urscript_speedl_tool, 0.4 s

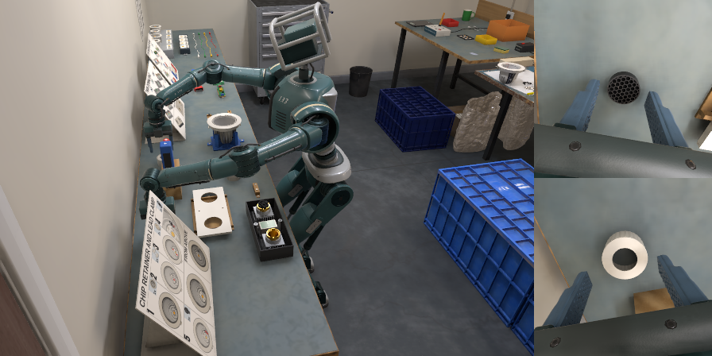R -456 892 1507, 0 100 0, 98 0 21, 76. L -363 941 1043, 1 100 0, 98 -1 21, 53. Base. Camera 971, 0 57 82, 100 0 0

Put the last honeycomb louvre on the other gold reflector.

speedl(in_tool([0.000, 0.000, 0.000, 0.00, 0.00, 0.00]), a=5) # right
rq_move(80) # right
speedl(in_tool([0.002, 0.000, 0.028, 0.00, 0.00, 0.00]), a=5) # left
rq_move(133) # left
set_base([0.000, 0.000, 0.000])
